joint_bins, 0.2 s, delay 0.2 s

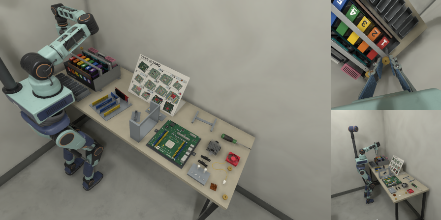R joints 2 74 83 91 -74 83 -153, 432 367 204, 0 0 -100, -86 51 0, 24. Torso joints 406. Base. Camera -302 -895 1009, 61 31 -73, 55 -83 11

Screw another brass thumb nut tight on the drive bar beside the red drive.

128 129 127 129 127 127 128 27 128 128 128 128
